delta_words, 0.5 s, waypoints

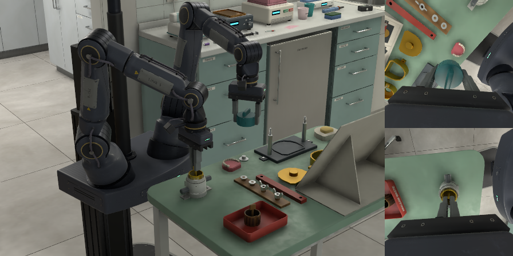R -1 787 1531, 0 100 0, -60 0 80, 5. L 164 716 1718, 0 100 0, -93 0 36, 61. Camera 1742, -1 40 92, 100 1 0

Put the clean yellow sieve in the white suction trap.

R down 13 tipaway 0 close 5 L right 0 tipaway 0 close 13
